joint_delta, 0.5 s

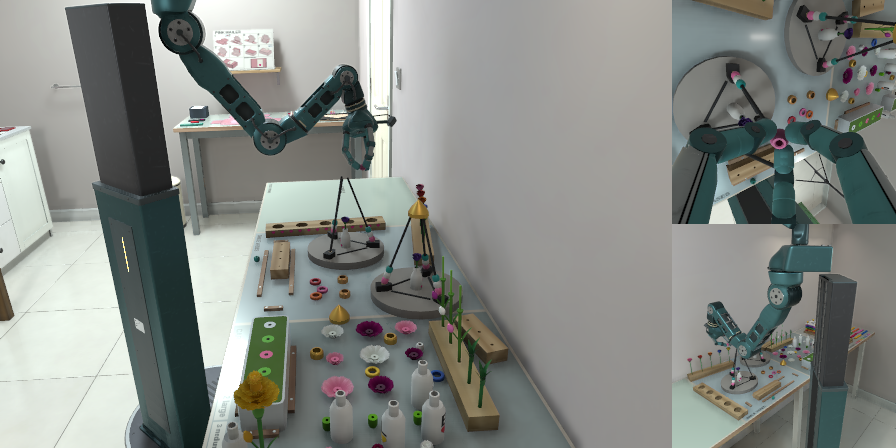R joints 40 29 103 0 -113 120, 365 -353 257, -40 -40 -83, -87 -12 48, 12, tips 0 -16 153, 9 5 153, -14 8 153. Torso joints 775. Base. Camera -722 -1204 620, 70 62 -36, 65 -76 -3

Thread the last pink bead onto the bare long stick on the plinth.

R525498579416499775488t500502499i495497497m505497498 B500500500
